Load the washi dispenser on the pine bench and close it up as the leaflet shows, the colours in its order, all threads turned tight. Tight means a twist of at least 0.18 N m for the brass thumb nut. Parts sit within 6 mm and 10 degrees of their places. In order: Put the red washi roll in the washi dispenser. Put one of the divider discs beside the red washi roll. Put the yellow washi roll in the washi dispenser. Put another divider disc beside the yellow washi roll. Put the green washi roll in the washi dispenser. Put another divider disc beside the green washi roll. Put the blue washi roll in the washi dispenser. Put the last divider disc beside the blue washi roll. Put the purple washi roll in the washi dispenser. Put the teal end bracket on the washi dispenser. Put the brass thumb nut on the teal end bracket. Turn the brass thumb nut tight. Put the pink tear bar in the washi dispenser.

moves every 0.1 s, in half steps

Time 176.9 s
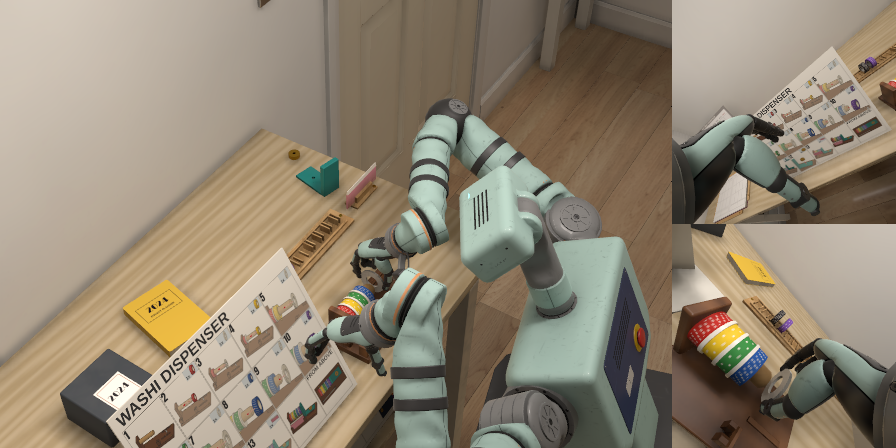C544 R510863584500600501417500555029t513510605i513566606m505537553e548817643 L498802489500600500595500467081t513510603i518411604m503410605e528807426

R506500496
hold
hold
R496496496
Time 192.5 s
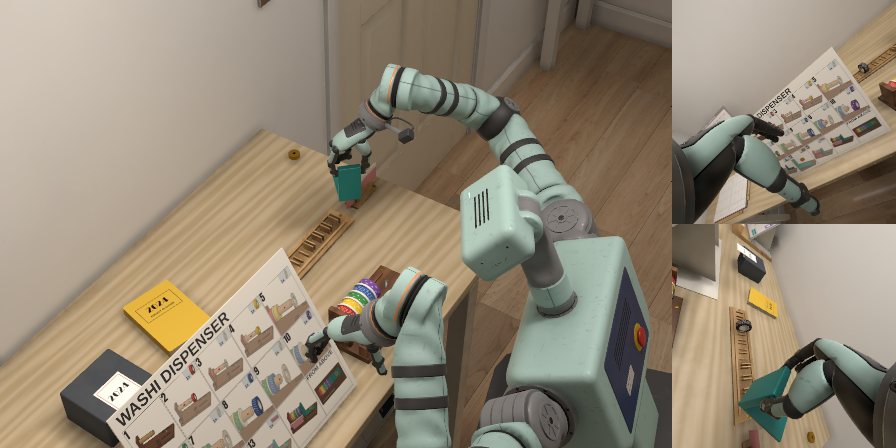C544 R500836628500600501401500488026t513512604i513563605m505538553e575833665 L498802489500600500595500467081t513510603i518411604m503410605e528807426

R533498398498550500500
R531496398498548500500
R531496398498548500500
R533496398498550500500
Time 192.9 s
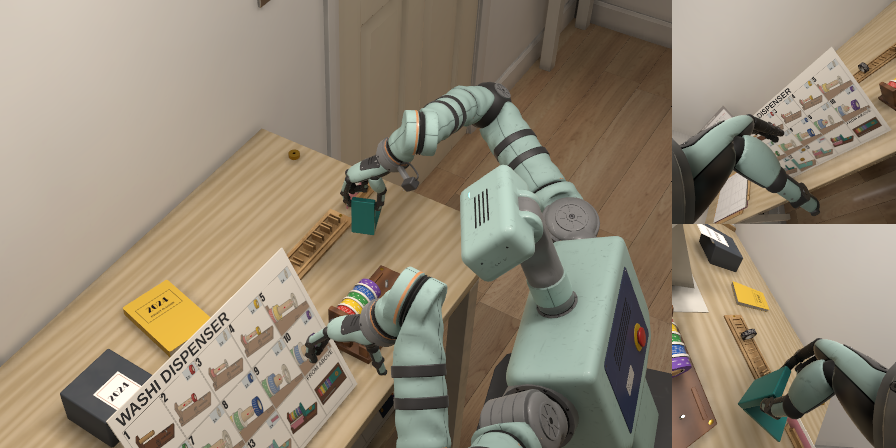C544 R506836605500600501404500526026t513512604i513563605m505538553e568820659 L498802489500600500595500467081t513510603i518411604m503410605e528807426

R532498402498550500500
R528510412498544502500
R521526426498536502500e458450439
R511548453498522500500e457492459
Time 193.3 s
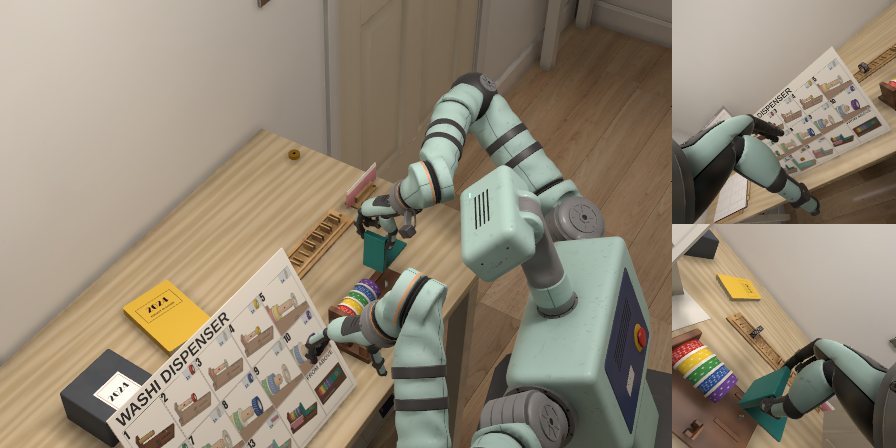C544 R511841587500600501416499554026t513512604i513563605m505538553e559803645 L498802489500600500595500467081t513510603i518411604m503410605e528807426

R500564476
R497556486
R497538490
R500518494
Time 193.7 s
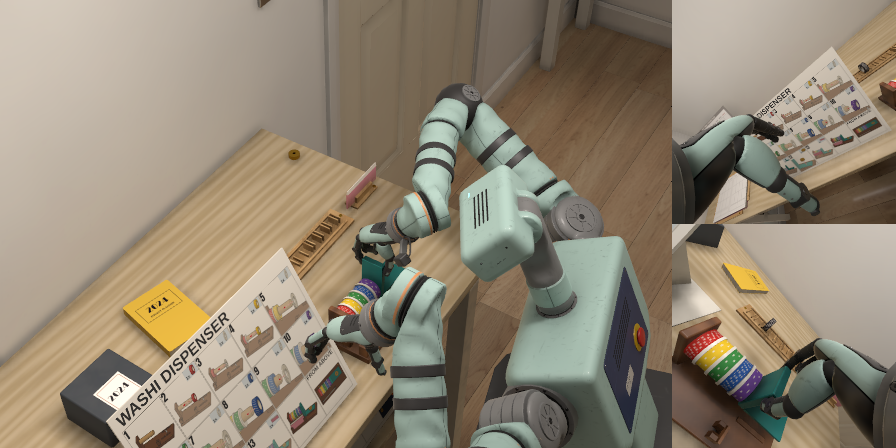C544 R510853584500600501417500556026t513512604i513563605m505538553e552807642 L498802489500600500595500467081t513510603i518411604m503410605e528807426

hold
hold
hold
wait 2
R502496502
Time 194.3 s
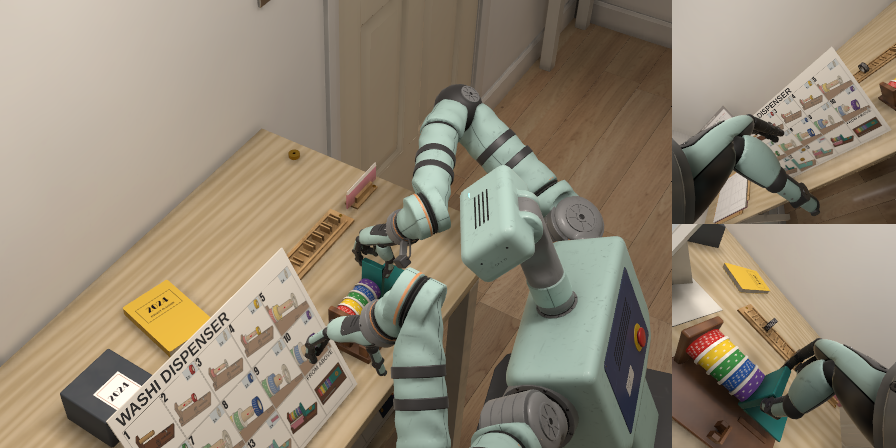C544 R510853584500600500417500555026t513512604i513563605m505538553e552808642 L498802489500600500595500467081t513510603i518411604m503410605e528807426

R504498504
hold
R502496502
hold
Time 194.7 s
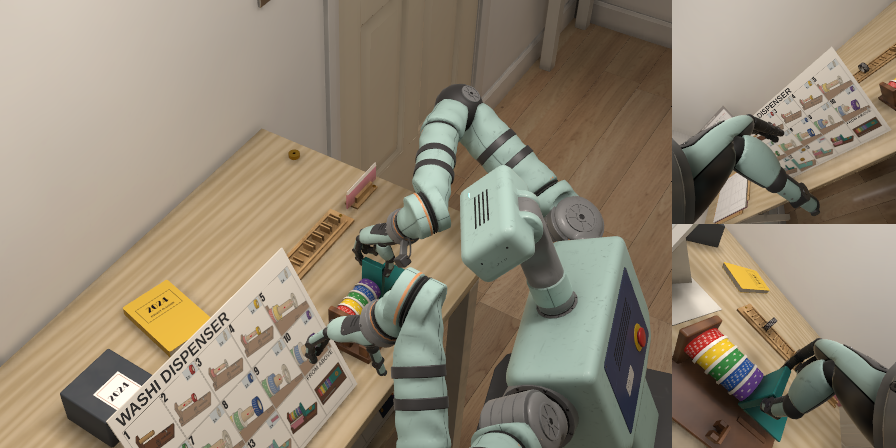C544 R510853584500600500417500555026t513512604i513563605m505538553e552808642 L498802489500600500595500467081t513510603i518411604m503410605e528807426

hold
R502500496504500498500
R499504492508500495500
R500506494
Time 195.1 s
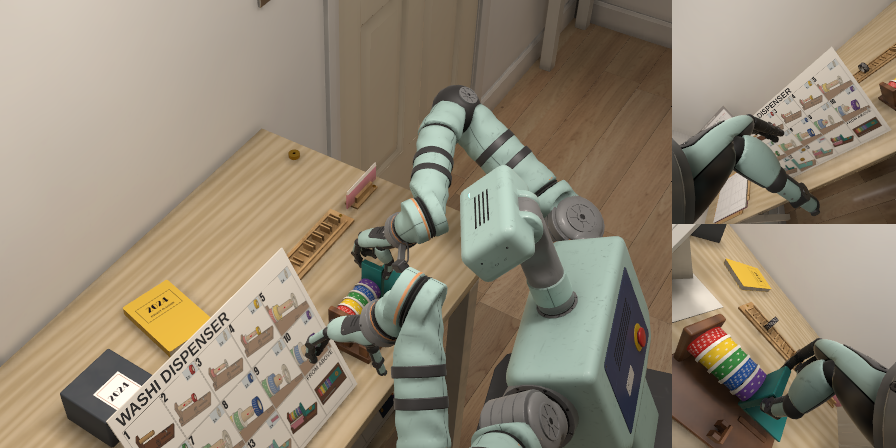C544 R510854583502600504417500555026t513512604i513563605m505538553e551807640 L498802489500600500595500467081t513510603i518411604m503410605e528807426

R502506498
R502506502
R502506502
R502506502
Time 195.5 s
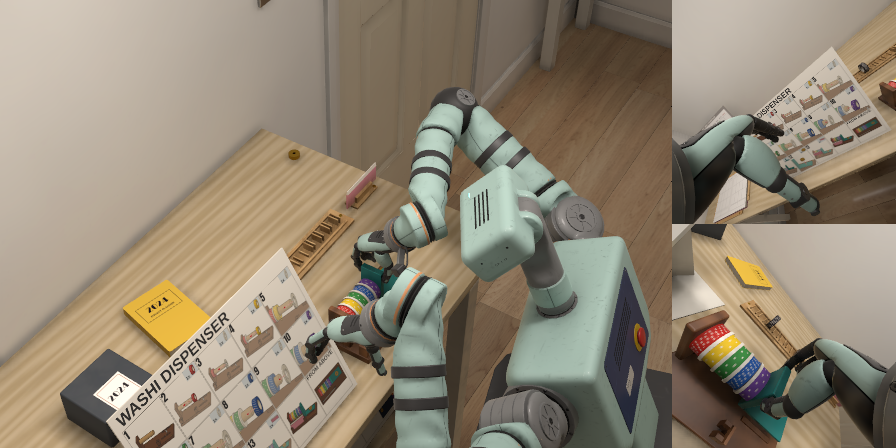C544 R509856583502600504417500556026t513512604i513563605m505538553e550808640 L498802489500600500595500467081t513510603i518411604m503410605e528807426

R504506502
R504504500
hold
hold
hold
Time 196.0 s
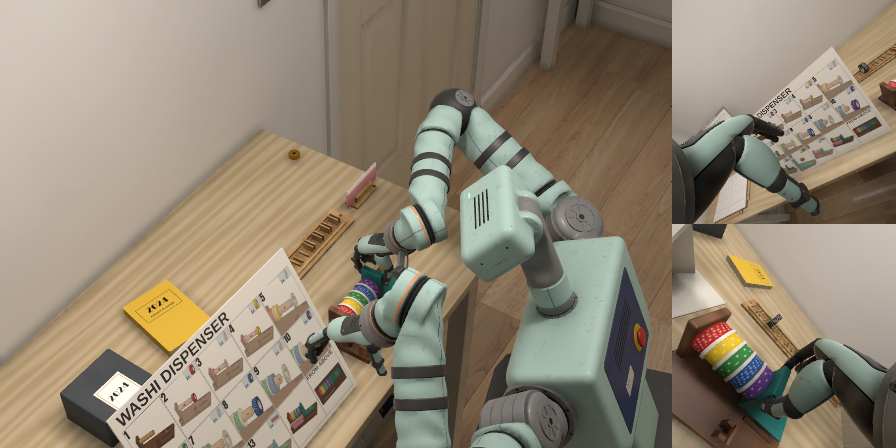C544 R510857583502600504417500555026t513512604i513563605m505538553e549808640 L498802489500600500595500467081t513510603i518411604m503410605e528807426

R502500502
R502504502
R502506502
R502504500
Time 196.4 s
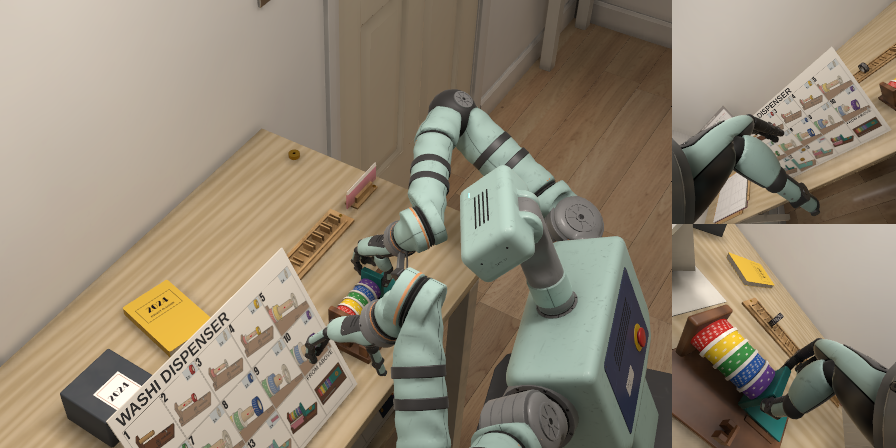C544 R509859583502600504417500555026t513512604i513563605m505538553e549809640 L498802489500600500595500467081t513510603i518411604m503410605e528807426

R502502500
R504502500
hold
Rt502517497
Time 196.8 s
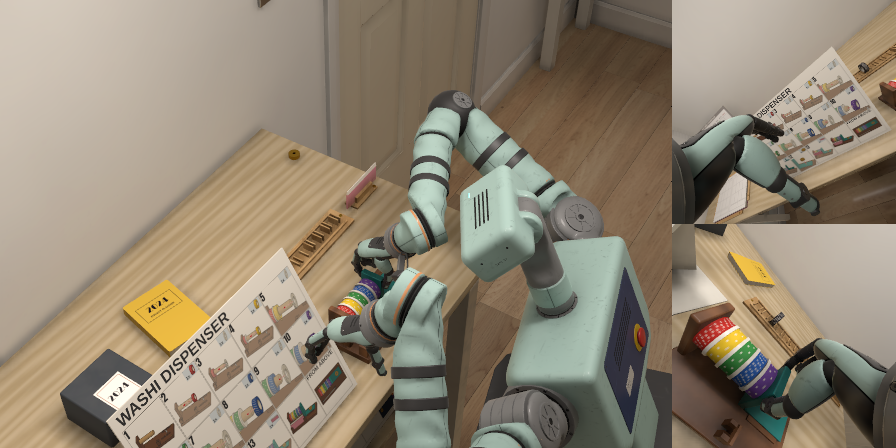C544 R510860583502600504417500555026t513512604i513563605m505538553e549810640 L498802489500600500595500467081t513510603i518411604m503410605e528807426

R502496502
hold
Rt502513498i501487497
Rt500504500i500496500
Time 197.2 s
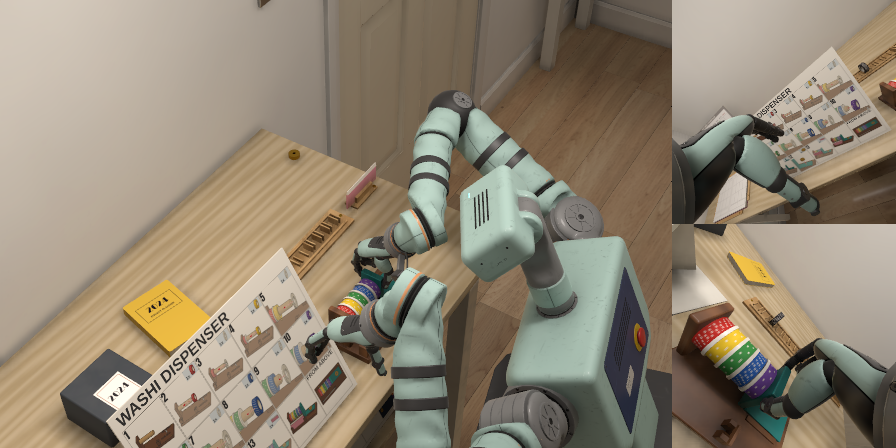C544 R510860583502600504417500555026t513512604i513563605m505538553e549810640 L498802489500600500595500467081t513510603i518411604m503410605e528807426

Rt500499500i500501500
Ri500501500
Rt500498500i501501500
Rt500498500i500502500
Rt500495500i500507500m500500501
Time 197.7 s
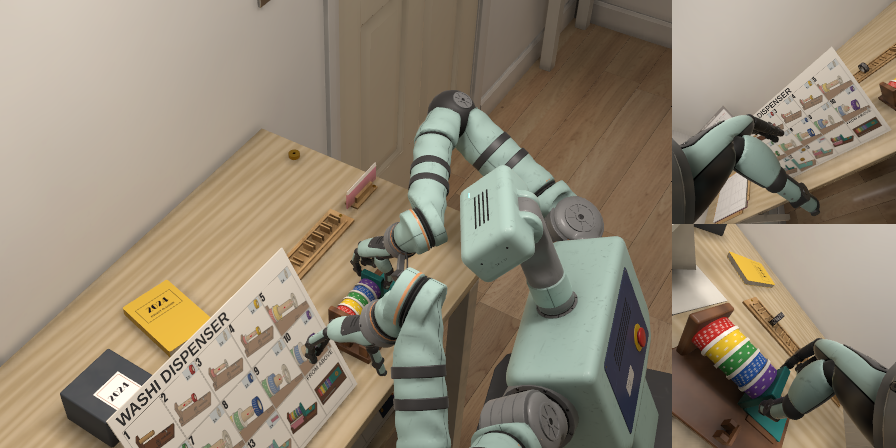C544 R510860583502600504417500555031t513509605i513566605m505538553e549810640 L498802489500600500595500467081t513510603i518411604m503410605e528807426

Rt500493500i500509500m500499504
Rt500496500i500507500m500498506
Rm500499506
Rm500500505
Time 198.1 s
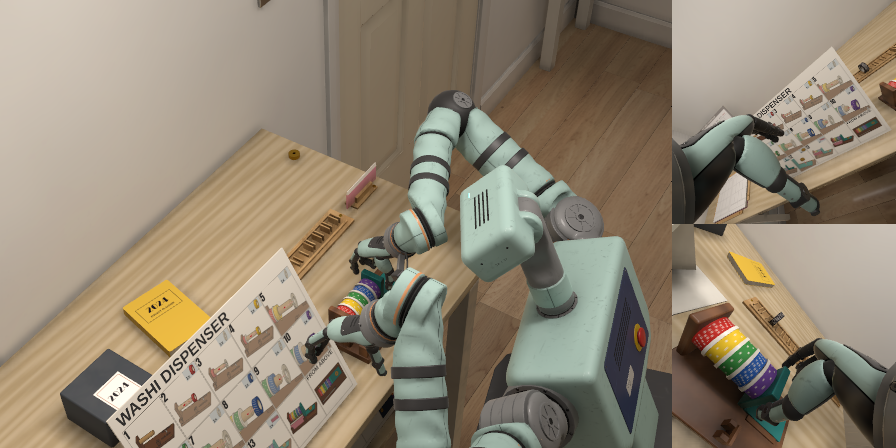C544 R510860583502600504417500555039t513504605i513574606m505536559e549810640 L498802489500600500595500467081t513510603i518411604m503410605e528807426

R502496500
R502492500m500500502
R502480502e500502500
R504466502e504496502
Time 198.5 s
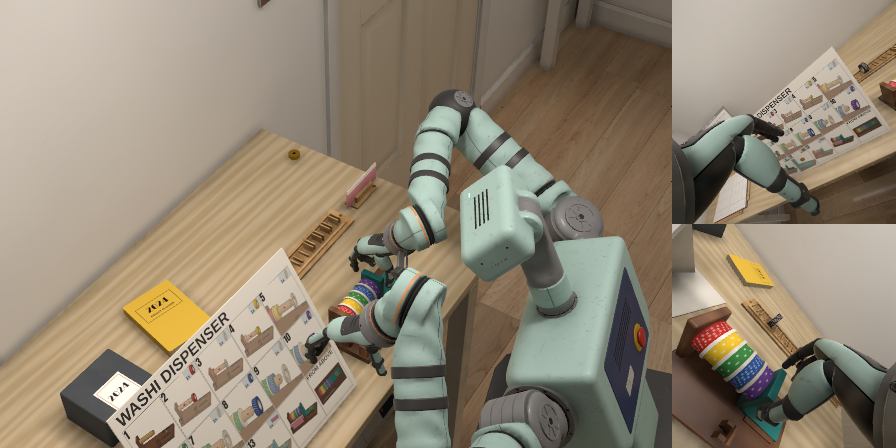C544 R509857583502600504417500556039t513504605i513574606m505536562e549809640 L498802489500600500595500467081t513510603i518411604m503410605e528807426

R504446500
R502432500
R502438502
R502456502
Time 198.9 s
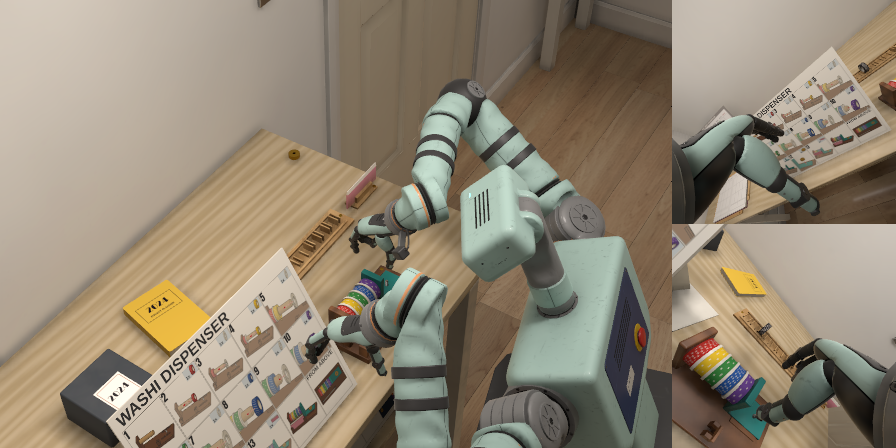C544 R510844583502600504417500555039t513504605i513575606m505536562e553802639 L498802489500600500595500467081t513510603i518411604m503410605e528807426

R502476500
hold
hold
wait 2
Rt500498500i501502500m500500504
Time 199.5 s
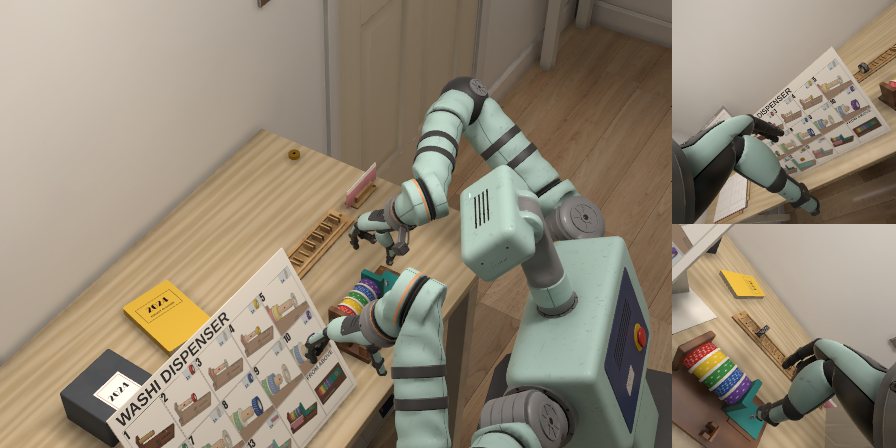C544 R510843583502600504417500555039t513504605i513575606m505536562e554801639 L498802489500600500595500467081t513510603i518411604m503410605e528807426

Rt500494500i503507500m499504519
Rt500489500i505509500m499524537
Rt500488498i505509499m500544536
Ri504508499m501546522
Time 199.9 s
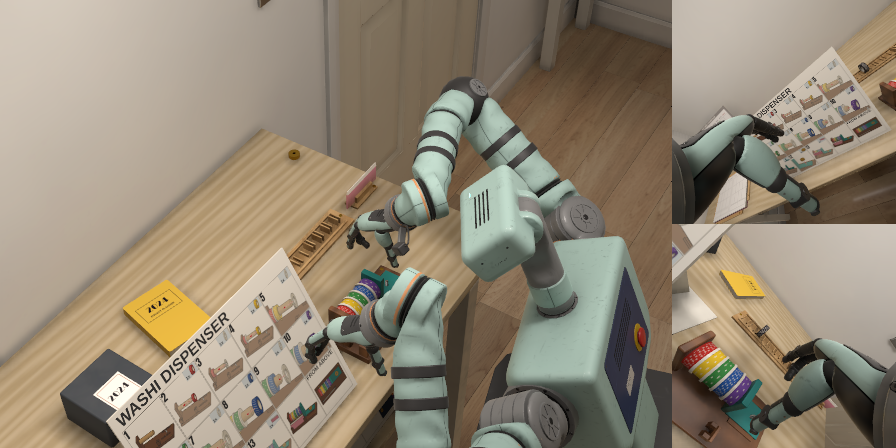C544 R510843583502600504417500555072t513492604i518585605m504567603e554801639 L498802489500600500595500467081t513510603i518411604m503410605e528807426

Rt500496499m501529505
Rt501498500m501515500
Rt500499500
hold
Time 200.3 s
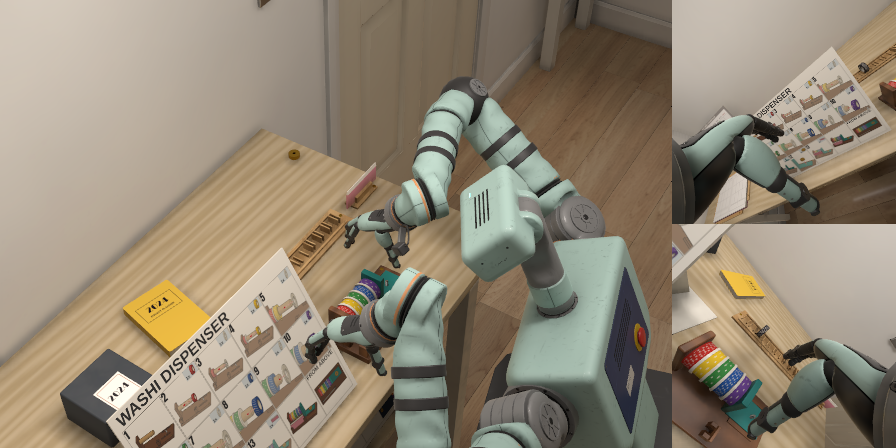C544 R510843583502600504417500555081t513489603i520589604m505589605e554801639 L498802489500600500595500467081t513510603i518411604m503410605e528807426

R502498504t499503501i500495501m500497500
R497498518t500508501i500489501m500490500
R490498535t500511501i500487501m500488500
R482500559500500502500t500512500i500489500m500488500
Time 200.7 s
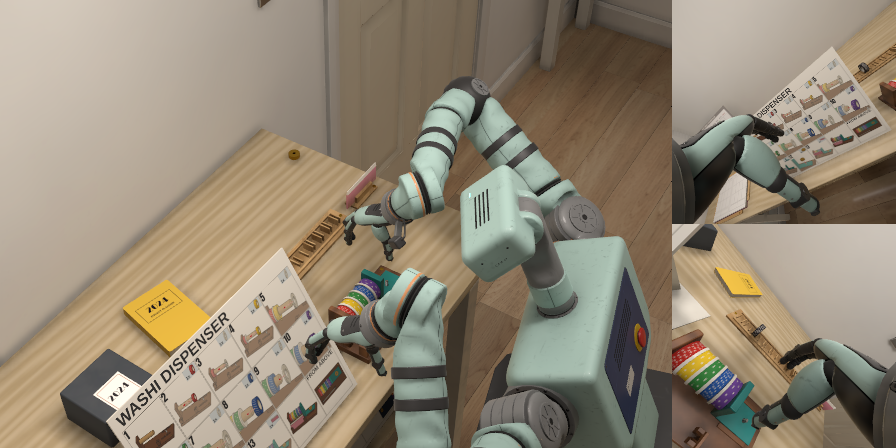C544 R508843589502600504417500555067t513499605i520577606m505579605e555803642 L498802489500600500595500467081t513510603i518411604m503410605e528807426

R473502580t500511500i500489500m500488500
R470502590500500504500t500512500i500490500m500488500
R468502596t500503500i500501500m500499500
R468502598502500504500t500508499i500498499m500498499
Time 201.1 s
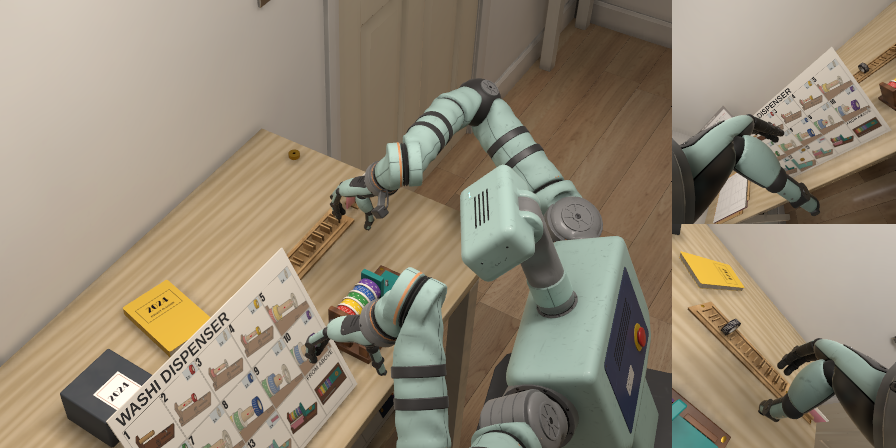C544 R500844609500600504417498555048t513509605i520569606m505569605e562813653 L498802489500600500595500467081t513510603i518411604m503410605e528807426

R466500598t500503500i500496500m500495500
R466502596502500504500t500504500i500495500m500495500
R466502594502500506500t500501500i500499500m500500501
R466502596t500509499i500497499m500498499
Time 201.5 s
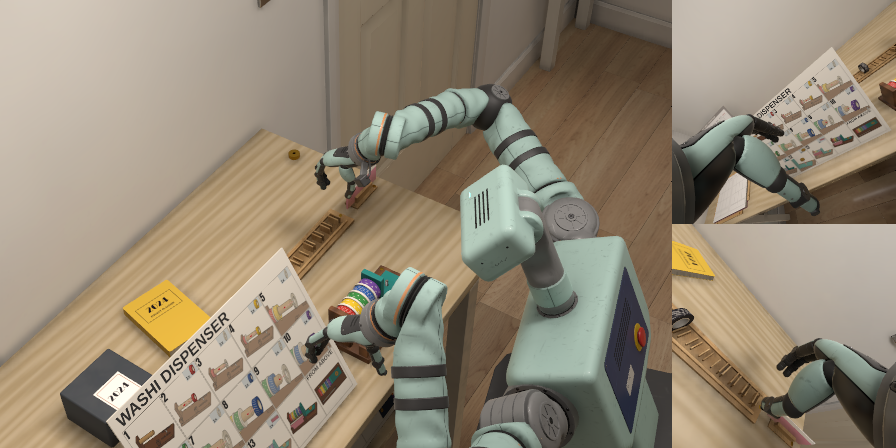C544 R492845631498600505417496555039t513514604i520565605m505566606e569822660 L498802489500600500595500467081t513510603i518411604m503410605e528807426

R468502596502500504500t500501500i500499500m500498500
R466502596502500506500t500503500i500497500m500497499
R466502594t500498500i500500501m500499500
R466502594502500506500
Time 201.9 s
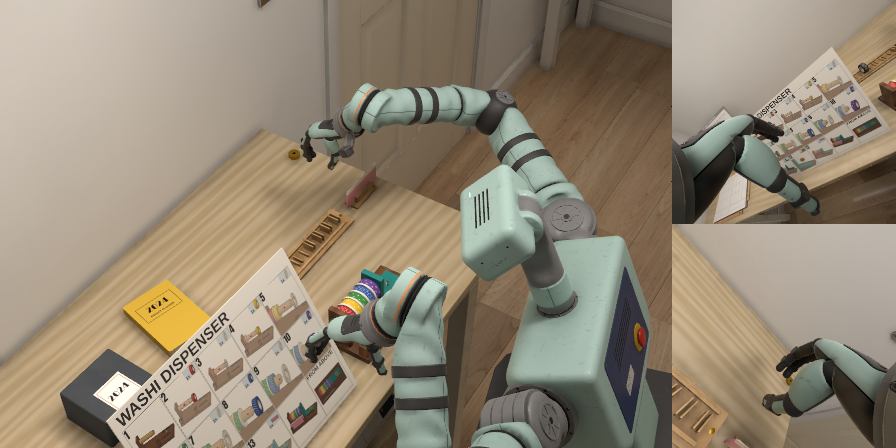C544 R485846653496600506417493555034t513516604i520563606m505563605e573827663 L498802489500600500595500467081t513510603i518411604m503410605e528807426

R466502594i500501500
R466502594500500504500m500501500
R464500595500500506500
R464502595502500506500
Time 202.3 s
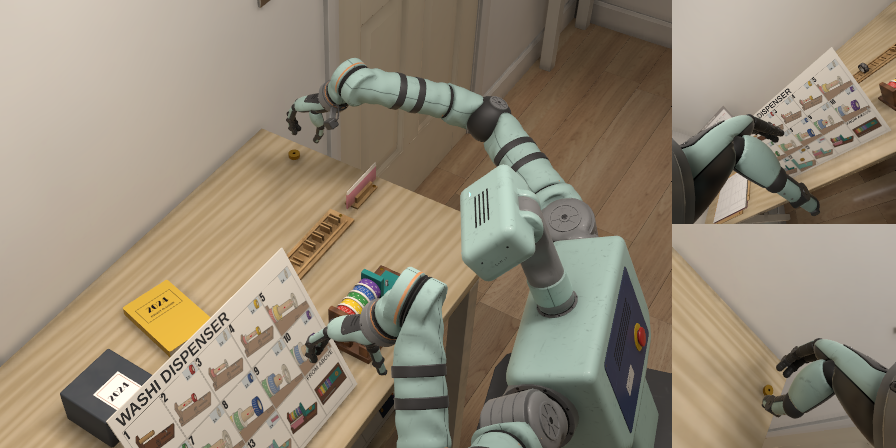C544 R477847675493600506417491555036t513515604i520563605m505564605e570831663 L498802489500600500595500467081t513510603i518411604m503410605e528807426

R466504592
R469520578502500506500
R476540562
R484562537502500506500
